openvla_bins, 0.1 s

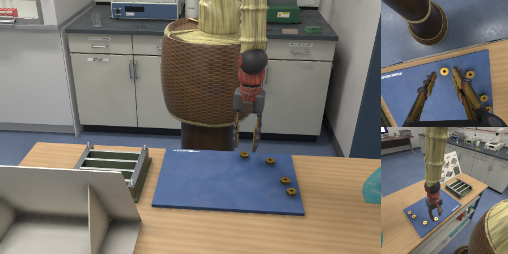R 178 49 1334, -1 88 48, 96 14 -23, 46. Base. Camera 749, 0 -88 -48

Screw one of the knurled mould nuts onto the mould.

128 129 129 128 127 128 89 128 128 128
